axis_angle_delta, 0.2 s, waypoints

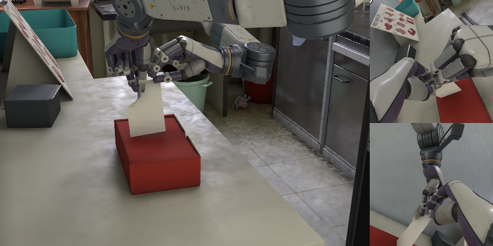R 510 34 972, 86 -1 -50, 50 -1 86, 0, tips 12 42 123, 21 58 125, 6 56 126, -10 43 56, -21 42 51. L 547 30 954, -9 3 -100, -16 99 5, 0, tips 17 -45 123, 20 -55 125, 5 -46 120, -10 -40 66, -22 -39 59. Base. Camera 733 1047 1311, -24 -89 -39, -96 27 0

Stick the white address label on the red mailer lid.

right position: 0.0 0.0 0.0; thumb: 0.1 0.0 0.0; index: 0.0 0.0 0.0; middle: 0.0 0.0 0.0; ring: 0.0 -0.1 0.0; little: 0.0 0.0 0.0
left position: 0.0 0.0 0.0; rotation: 0.03 -0.99 -0.16 0.1; thumb: 0.0 -2.0 -1.2; index: -0.1 1.4 -0.6; middle: 0.1 -0.2 -0.1; ring: 0.0 0.0 0.0; little: 0.1 0.0 -0.1
base: 0.0 0.0 0.0
